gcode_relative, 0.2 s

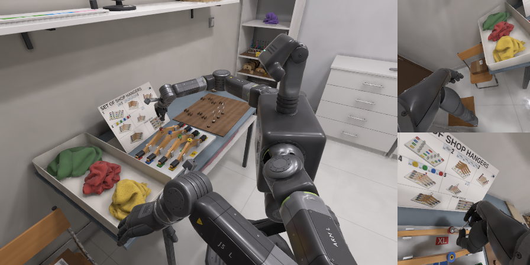R 589 -347 171, 1 1 -100, 64 -76 0, 10, tips 17 29 106, 18 65 108, 6 44 74, -10 40 66, -22 39 60. L 355 382 294, 0 0 -100, -100 0 0, 96, tips 15 12 123, 21 -106 124, 4 -106 125, -13 -107 122, -28 -104 102. Base. Camera 185 653 806, 15 -81 -57, -98 -18 0

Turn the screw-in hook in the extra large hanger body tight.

T1 G91 G1 X-1.4 Y1.2 Z-0.4 A0.2 B0.1 C-22.2 S8.9
T1 M100 (thumb) 0.9 0.6 0.2
T2 G91 G1 X0.3 Y0.4 Z-0.3
